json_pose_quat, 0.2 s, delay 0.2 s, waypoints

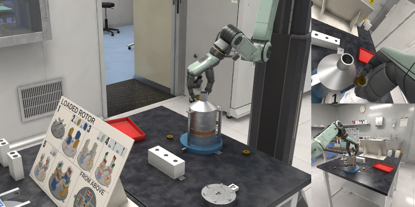R 604 -23 190, 0 0 -100, 77 -64 0, 17, tips 20 31 148, 21 81 150, 8 52 90, -13 49 80. Base. Camera 1818 794 749, -70 -60 -38, -65 76 0
{"arm": {"position": [0.604, -0.023, 0.190], "rotation": [0.001, 0.906, 0.422, 0.000], "gripper": 0.017, "thumb": [0.020, 0.031, 0.148], "index": [0.021, 0.081, 0.150], "middle": [0.008, 0.052, 0.090], "ring": [-0.013, 0.049, 0.080]}, "base": [0.000, 0.000, 0.000]}

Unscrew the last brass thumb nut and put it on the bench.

{"arm": {"rotation": [0.002, 0.906, 0.424, 0.002], "gripper": 0.012, "thumb": [0.020, 0.034, 0.148], "index": [0.021, 0.078, 0.150], "middle": [0.008, 0.052, 0.089]}, "base": [0.000, 0.000, 0.001]}
